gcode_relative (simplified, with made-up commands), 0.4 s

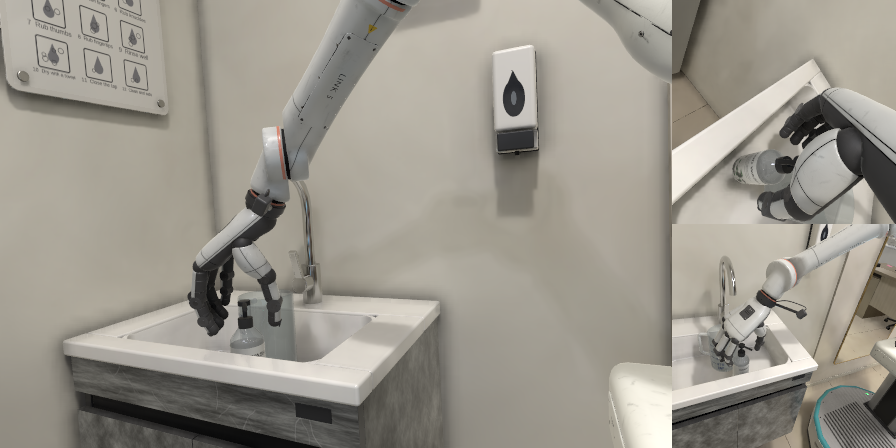R 705 -221 151, -5 -21 -98, 96 26 -10, 90, tips 21 11 177, 30 122 178, 6 123 178, -18 123 173, -38 124 156. Camera 225 355 350, 45 -89 -6, -89 -45 -6

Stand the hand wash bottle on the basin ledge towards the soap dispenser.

G91 G1 X3.3 Y-6.3 Z-0.8 A-3.6 B-0.4 C6.0 S90.1
